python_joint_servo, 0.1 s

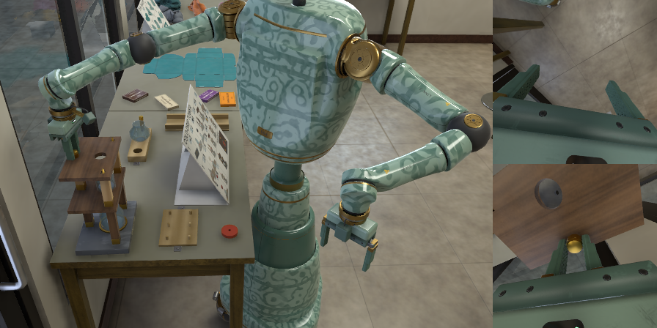R joints 80 26 -76 37 111 -105 100, 606 -333 304, 0 0 -100, 83 55 0, 25. L joints 26 79 -47 113 98 -89 58, 330 420 225, 0 0 -100, 0 100 0, 110. Torso joints 503. Base. Camera 1099 753 1051, -62 -53 -58, -67 74 3
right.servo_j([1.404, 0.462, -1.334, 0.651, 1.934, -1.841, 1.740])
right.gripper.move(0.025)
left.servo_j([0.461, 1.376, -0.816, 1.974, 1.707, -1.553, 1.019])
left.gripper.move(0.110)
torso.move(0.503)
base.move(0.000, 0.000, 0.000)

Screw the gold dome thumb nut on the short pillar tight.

right.servo_j([1.405, 0.459, -1.337, 0.645, 1.935, -1.838, 1.801])
right.gripper.move(0.000)
left.servo_j([0.462, 1.376, -0.816, 1.972, 1.708, -1.553, 1.018])
